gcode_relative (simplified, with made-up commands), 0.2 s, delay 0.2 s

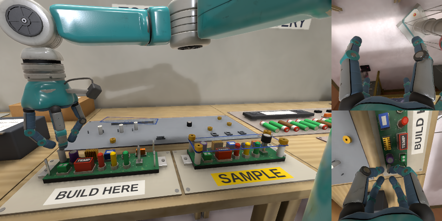R 487 -101 912, 1 1 -100, 5 100 1, 20, tips 0 -17 123, 17 0 123, 0 17 123, -17 0 123. L 311 399 1148, 0 0 -100, 0 -100 0, 126, tips 0 73 123, 73 0 123, 0 -73 123, -73 0 123. Base. Head -46 17. Camera 142 -67 1060, 67 -69 -29, -72 -70 0

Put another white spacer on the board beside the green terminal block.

T1 G91 G1 X26.7 Y-33.9 Z2.7 A0.0 B0.0 C3.6 S23.2
